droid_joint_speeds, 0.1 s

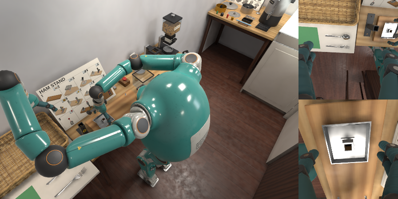R joints 97 -4 -76 73 79 -86 97, 327 211 83, 0 1 -100, 100 -3 0, 117, tips 0 -68 145, 12 66 147, -12 66 147. L joints -31 108 67 93 -69 111 -74, 333 494 380, 0 -1 -100, 0 -100 1, 126, tips 0 75 145, 12 -74 147, -12 -74 147. Torso joints 468. Base. Camera -272 512 1059, 38 -49 -79, -75 -66 4

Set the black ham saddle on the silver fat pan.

[0.23, 0.20, 0.28, 0.25, 0.19, -0.28, 0.06, 0.17, 0.000, 0.103, -0.001, 0.000, -0.084, 0.001, 0.000, -0.084, 0.001, 0.00, 0.00, 0.00, 0.00, 0.00, 0.00, 0.01, 0.00, 0.000, 0.000, 0.000, 0.000, 0.000, 0.000, 0.000, 0.000, 0.000, 0.000, 0.000, 0.000, 0.00]
